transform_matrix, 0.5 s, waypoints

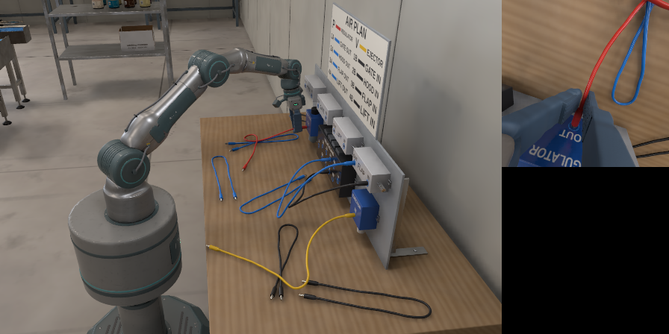R 608 436 874, 16 -9 -98, -10 99 -11, 8. Base. Camera 414 -1222 1663, 0 87 -50, 100 -1 -1
matrix: -0.982 -0.098 0.161 0.608 -0.114 0.989 -0.095 0.436 -0.150 -0.111 -0.982 0.874; gripper: 0.008
base: 0.000 0.000 0.000

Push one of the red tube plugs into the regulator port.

matrix: -0.979 -0.104 0.173 0.625 -0.121 0.989 -0.087 0.437 -0.162 -0.107 -0.981 0.876; gripper: 0.000
